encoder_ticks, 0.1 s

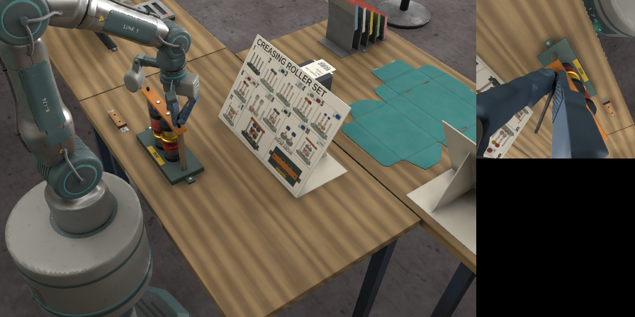R joints 4 -6 134 0 54 -33, 342 -25 208, -2 -1 -100, -48 88 0, 4. Torso joints 158. Base. Camera -264 -873 1111, 49 50 -71, 71 -70 0
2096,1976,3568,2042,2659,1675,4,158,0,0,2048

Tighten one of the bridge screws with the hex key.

2098,1978,3567,2044,2656,1993,0,157,0,0,2048
